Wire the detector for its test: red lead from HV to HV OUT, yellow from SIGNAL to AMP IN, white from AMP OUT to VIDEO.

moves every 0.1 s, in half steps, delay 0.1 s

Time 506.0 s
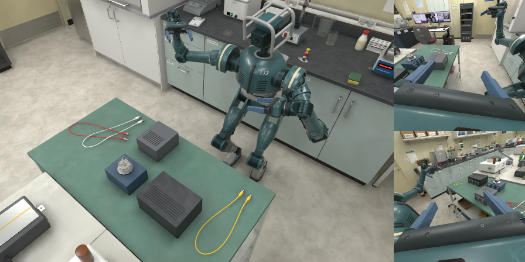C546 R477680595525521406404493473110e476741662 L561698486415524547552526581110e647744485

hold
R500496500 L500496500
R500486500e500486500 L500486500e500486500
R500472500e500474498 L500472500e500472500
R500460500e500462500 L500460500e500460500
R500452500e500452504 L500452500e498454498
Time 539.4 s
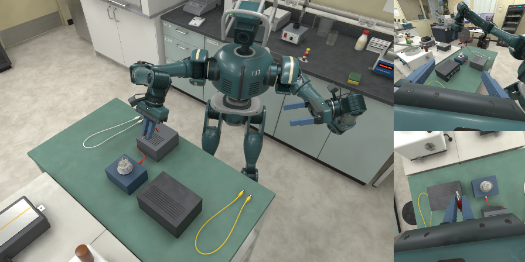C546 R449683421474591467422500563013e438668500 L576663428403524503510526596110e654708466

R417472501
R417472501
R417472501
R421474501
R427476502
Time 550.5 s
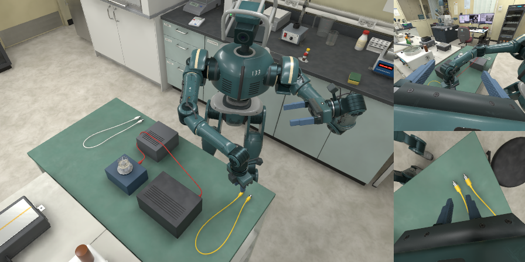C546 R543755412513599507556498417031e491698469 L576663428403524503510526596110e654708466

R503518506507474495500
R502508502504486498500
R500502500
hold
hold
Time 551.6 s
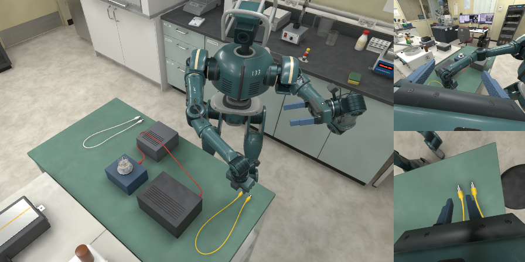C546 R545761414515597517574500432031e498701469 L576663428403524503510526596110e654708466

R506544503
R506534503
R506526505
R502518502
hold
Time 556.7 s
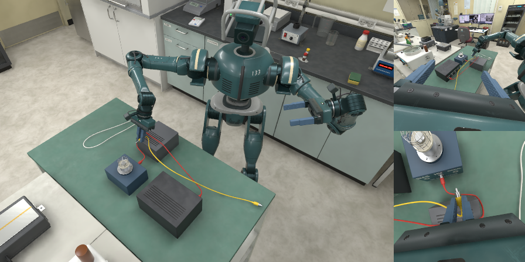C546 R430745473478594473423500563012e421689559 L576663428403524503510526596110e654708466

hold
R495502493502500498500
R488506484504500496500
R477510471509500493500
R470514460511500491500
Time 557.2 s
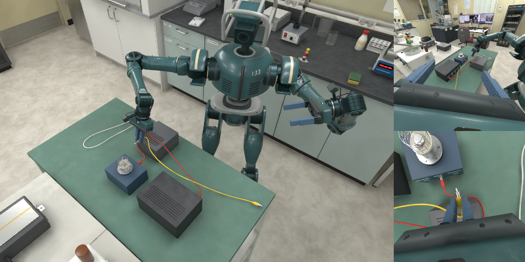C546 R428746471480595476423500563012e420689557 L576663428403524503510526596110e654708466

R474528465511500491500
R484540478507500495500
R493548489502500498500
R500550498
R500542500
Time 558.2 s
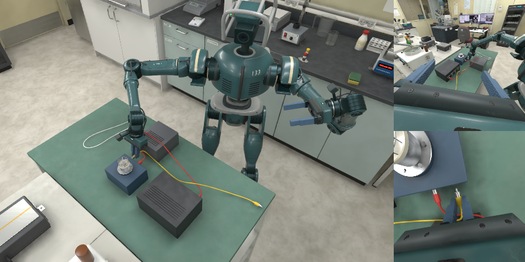C546 R422763464485597482423500563012e419693546 L576663428403524503510526596110e654708466

R493498491
R493498491
R493500491
R493500489
hold
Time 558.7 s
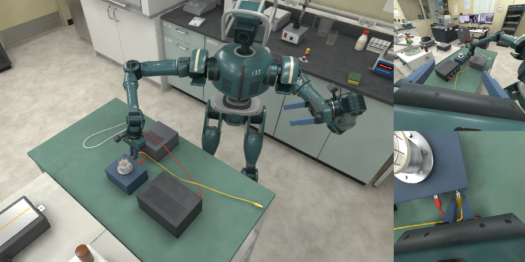C546 R421763462485597483423500564012e419694544 L577663428403524503510526596110e654708466

hold
hold
hold
R493502489
R489502487
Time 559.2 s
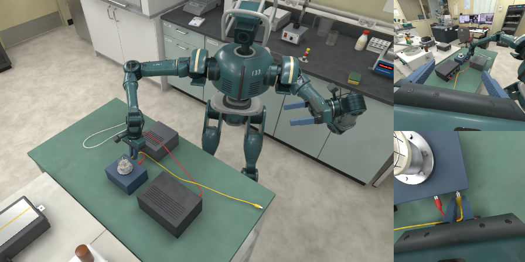C546 R421763462486598483423500564012e420694543 L577663428403524503510526596110e654708466

R488502484
R486502482
R488502484
hold
hold
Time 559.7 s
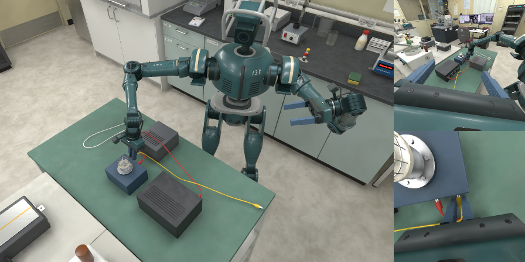C546 R420763461486598484423500563012e420694542 L577663428403524503510527596110e654708466

R491502487
hold
hold
R495502493
R500500500
R502500502
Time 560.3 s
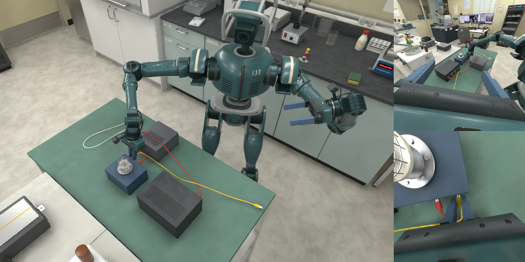C546 R420763461486598483423500563012e420694542 L577663428403524503510526596110e654708466

hold
R504500502
hold
hold
R502500500
R500500500502500498515
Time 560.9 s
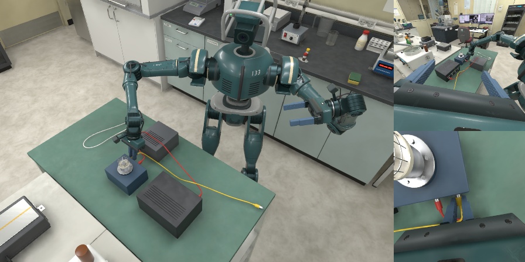C546 R420763461485597482423500563012e419694543 L576663428403524503510526596110e654708466

hold
R500500500500500500500
hold
hold
hold
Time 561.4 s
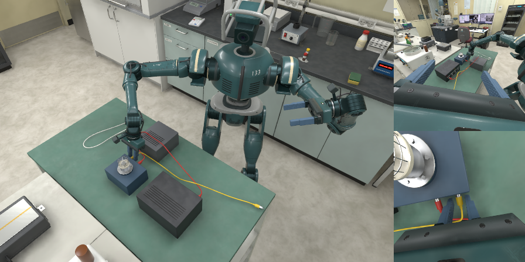C546 R420763461486597483423500563027e420694543 L576663428403524503510526596110e654708466

R500490502
R502476502500498500504
R512458499
R529446493500494500500
R557460480500482502500e498492480
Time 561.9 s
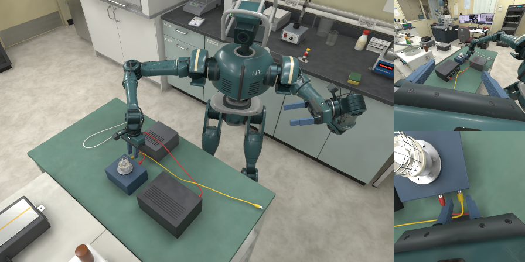C546 R422757461486597482422500563031e419693544 L576663428403524503510526596110e654708466

R582482467498468504500e502498462
R595496459498464504500e504502450
R597500459498464504500
R598498457496464504500
R600500457496464504500
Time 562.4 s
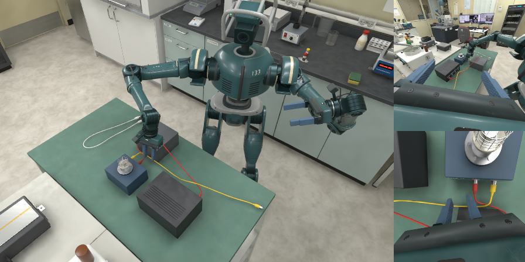C546 R444753451489597477407498537031e420693533 L576663428403524503510526596110e654708466

R600500457495464506500
R600500457495464506500
R600498457495466506500e526504429
R597498459496466504500e533498427
R598498457496464504500e536502430
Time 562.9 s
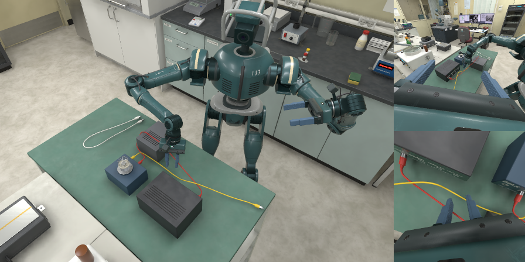C546 R472753439493595470400494505031e426695514 L576663428403524503510526596110e654708466

R597500459498466504500
R601500459498466504500
R599500459498464504500
R599500459498464502500
R599500459500464500500
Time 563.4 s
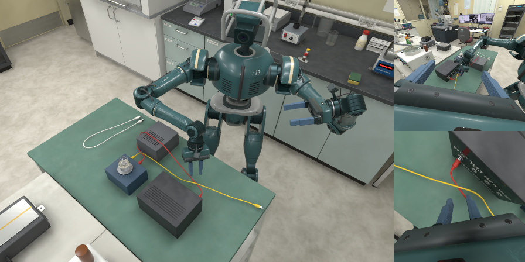C546 R498753427500594467404490472031e439697494 L576663428403524503510526596110e654708466

R601500459500464500500
R601498459500464500500
R601498461500464498500e574498450
R601500461500464496500e578498455
R601500461501464494500
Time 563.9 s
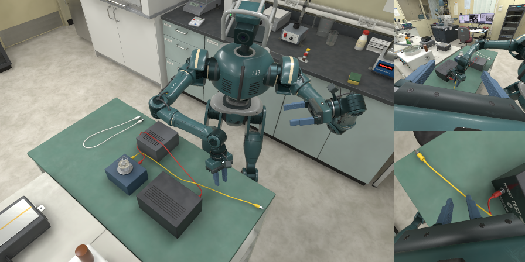C546 R526753416511595470419491442031e458697479 L576663428403524503510526596110e654708466

R601498461501462492500
R601500461501462492500
R597506465501464490500
R578520471501468488500
R555532478499472490500
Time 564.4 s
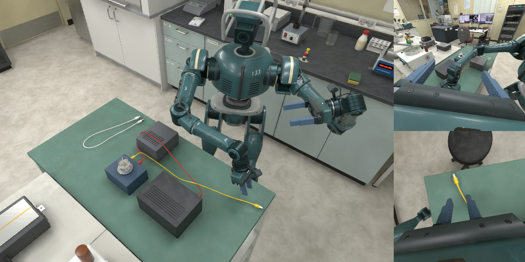C546 R552754406527594479443498418031e481700470 L576663428403524503510526596110e654708466

R530530487499482492500
R513520493498490496500
R502510496498496498500
hold
hold
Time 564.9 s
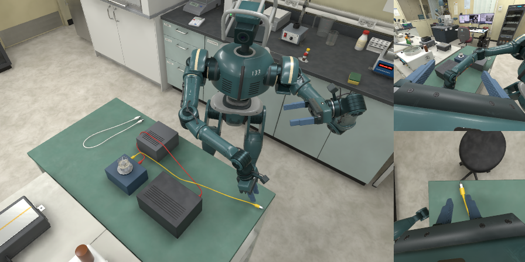C546 R558759404535592482454500411031e490704470 L576663428403524503510526596110e654708466

R500500500
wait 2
R502508496
R505518493
R510532487
R512540483
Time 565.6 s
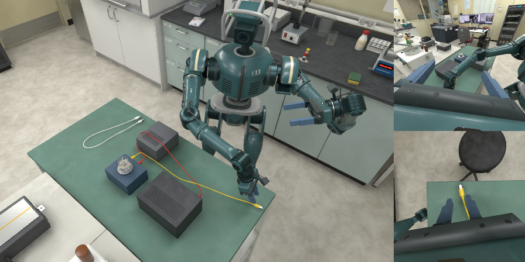C546 R559762402535592482454500411031e492705470 L576663428403524503510526596110e654708466

R514542485
R513534489
R511524493
R506518497
hold
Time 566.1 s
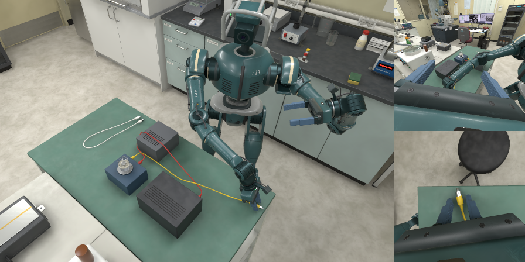C546 R562771399535592482454500411031e501709470 L576663428403524503510526596110e654708466

hold
hold
R500502498500500500469
hold
hold
hold
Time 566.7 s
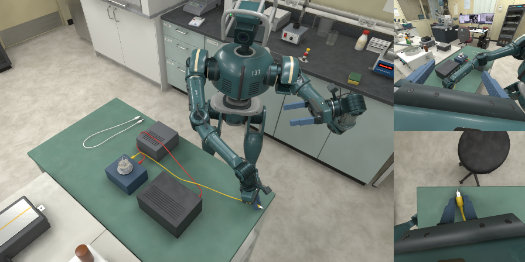C546 R562771399535592482454500411016e502709471 L576663428403524503510526596110e654708466

hold
hold
R500502500
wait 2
R498492502
R494478503500502500500
R488456513500506502500
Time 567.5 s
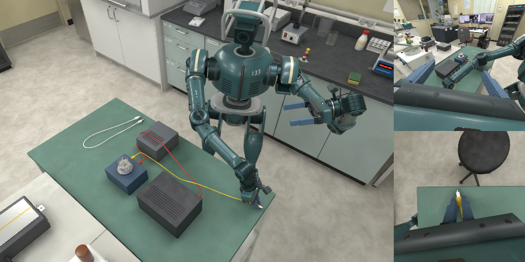C546 R562771400535592482454500411013e501709470 L576663428403524503510526596110e654708466

R483440526499512506500
R478434548501528510500
R472436565501544510500
R459442574501552508500
R445450576502554504500
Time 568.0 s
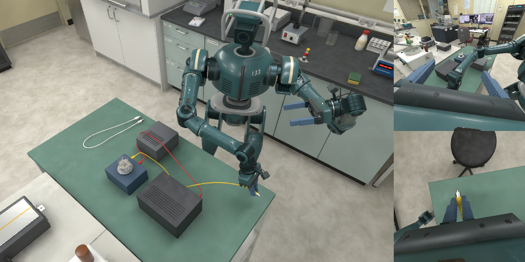C546 R557756409525594475437496423013e486700469 L576663428403524503510526596110e654708466

R429460570502554498500
R418470565505552494500
R410474562507552493500
R411476560507550493500
R407478554507550491500
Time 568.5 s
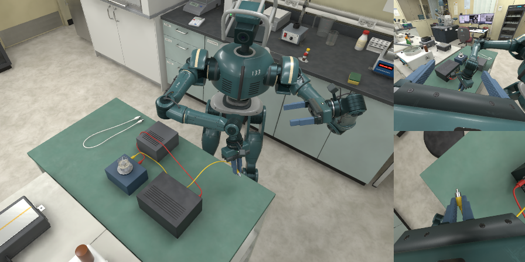C546 R538745428512594467408498462013e463693476 L576663428403524503510526596110e654708466

R402480543507552491500
R395484524507556493500
R390488507506556497500
R388492491504554500500
R392498477502552502500
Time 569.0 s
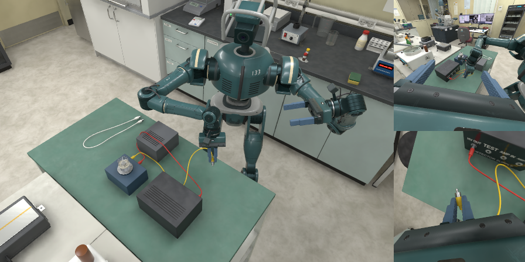C546 R512740437503595468401506510013e444692489 L576663428403524503510526596110e654708466

R398508462499552506500
R410522457497552510500
R442538465495544511500
R470548478493534509500e514510485
R487538488495522507500e511510489
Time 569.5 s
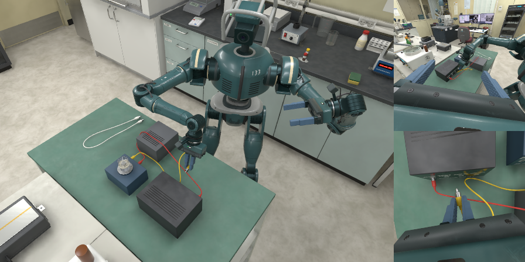C546 R487744429483594470416501554013e440694493 L576663428403524503510526596110e654708466

R494520495495512506500e509510493
R500510500498506502500e504506496
Re500500498
hold
hold
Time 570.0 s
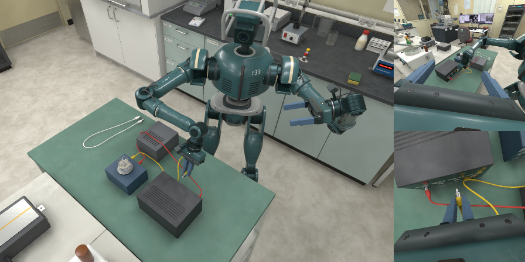C546 R485750428475592470423500564013e441695492 L576663428403524503510526596110e654709466

hold
hold
hold
R495506491
R490514485
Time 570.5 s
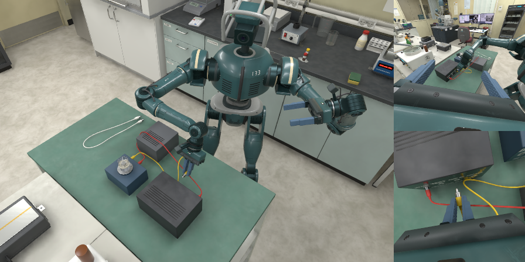C546 R485750428475592470423500563013e441695492 L576663428403524503510526596110e654709466

R488528484
R489540487
R493540491
R498532496
R498528496
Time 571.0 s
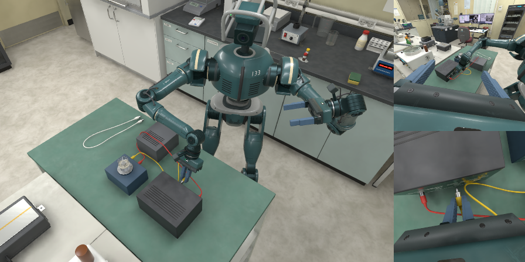C546 R483759424475592470423500563013e442699491 L576663428403524503510526596110e654709466

R496524496
R495514493
R493504491
R493500491
R493500491
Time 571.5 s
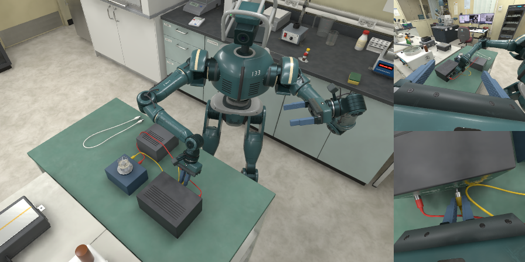C546 R481763423475592470423500563013e442701491 L576663428403524503510526596110e654709466

R493500491
R493500489
hold
hold
hold
R493500489
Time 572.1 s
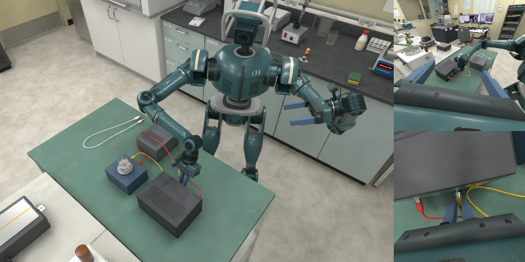C546 R480763422475592471423500564013e443701491 L577663428403524503510526596110e654709466

R490500485
R488500483
R486500480
hold
R491500487
